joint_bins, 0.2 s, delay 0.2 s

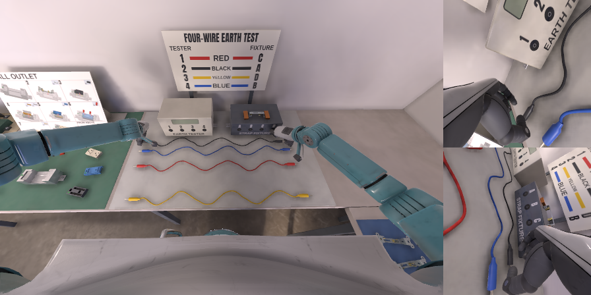R joints 31 42 -40 89 37 -44 -20, 553 -292 18, 29 -29 -91, 71 71 0, 24, tips 16 20 106, 16 74 107, 6 44 74. L joints 74 48 -102 85 25 -56 62, 561 372 28, 1 41 -91, -100 1 0, 15, tips 17 -26 107, 17 -68 107, 7 -43 74. Torso joints 346. Base. Head -1 56. Camera 126 -1 588, 56 -1 -83, -1 -100 0

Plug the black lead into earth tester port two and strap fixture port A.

119 119 137 133 97 117 156 53 127 130 128 128 126 128 128 128 127 128 128 128 128 128 128 128 39 128 128 128 128 128 128 128 128 128 128 128 128 128 128 128
